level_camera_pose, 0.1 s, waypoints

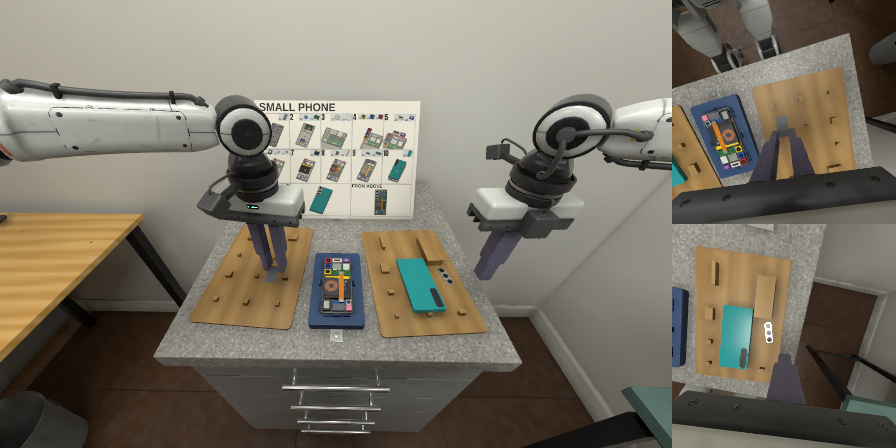R 272 352 283, 0 100 -1, 100 0 4, 0. L -118 359 308, 0 100 0, -99 0 16, 18. Base. Head 0 40. Camera 418, 0 64 76, 100 0 0
R568588321500600499600500504000 L470590327500600500401500516018 B500500500 E500500

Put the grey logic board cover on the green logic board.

L479590328500600500414500551017 E501500
